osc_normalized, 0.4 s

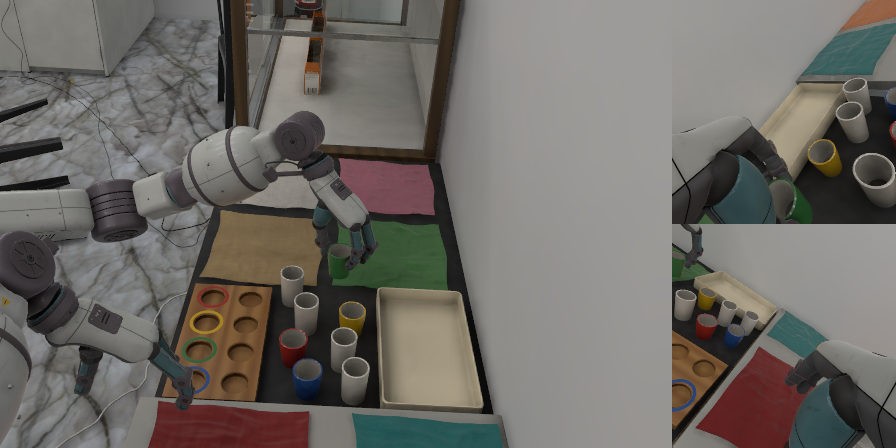R 636 -9 188, 0 0 -100, 100 0 0, 119, tips 21 -14 152, 30 130 154, 6 130 155. L 924 411 117, 0 0 -100, -87 49 0, 41, tips 21 -25 153, 30 -86 155, 6 -87 155. Base. Camera 903 -613 927, 1 81 -58, 100 3 5

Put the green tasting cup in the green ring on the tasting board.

[0.000, 0.000, 0.000, 0.000, 0.000, 0.000, -1.00, 0.000, 0.000, 0.000, 0.000, 0.000, 0.000, 0.000, 0.000, 0.000, -0.301, -0.219, 0.192, 0.001, -0.005, 0.051, 0.57, 0.000, 0.000, 0.000, 0.000, 0.000, 0.000, 0.000, 0.000, 0.000, 0.000, 0.000, 0.000]
